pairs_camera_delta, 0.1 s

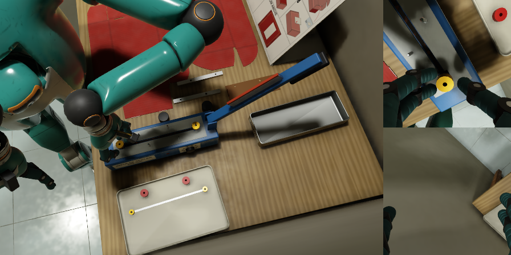R -335 146 543, -19 70 69, 54 -51 67, 126, tips 0 -75 146, 12 74 147, -12 74 147. L -193 46 773, 5 35 93, -35 88 -32, 25, tips 0 21 145, 12 -20 146, -12 -20 147. Base. Camera 829, -5 -34 -94

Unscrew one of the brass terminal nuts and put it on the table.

R: position x=+0 y=+0 z=+0 | L: position x=-1 y=+0 z=+0 rotation rx=+1.3 ry=+9.5 rz=+25.8 grip=+1 thumb thumb_x=+0 thumb_y=+0 thumb_z=+0 index index_x=+0 index_y=+0 index_z=+0 middle middle_x=+0 middle_y=+0 middle_z=+0 | base forward=+0 left=+0 turn_left=+0.0
